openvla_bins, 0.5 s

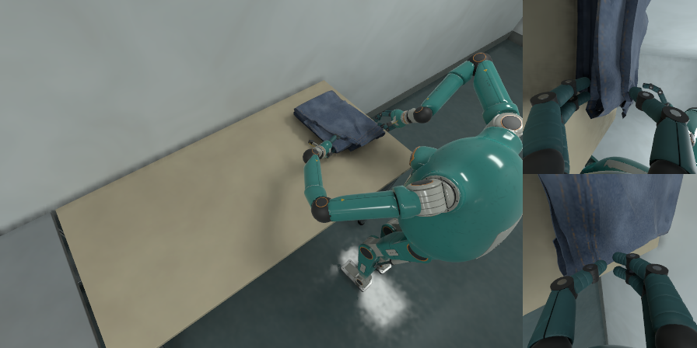R 591 -261 1490, -43 -3 90, -41 -88 -23, 8, tips 0 -13 145, 12 12 147, -12 12 147. L 357 -148 1457, 61 -32 72, 31 -74 -59, 55, tips 0 37 145, 12 -35 147, -12 -36 147. Base. Camera 1195, 3 -56 -83

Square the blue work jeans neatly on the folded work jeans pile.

128 129 130 128 128 128 17 128 128 128 128 128 128 128 128 128 129 127 129 128 129 127 99 128 124 128 128 132 128 128 133 128 128 128 128
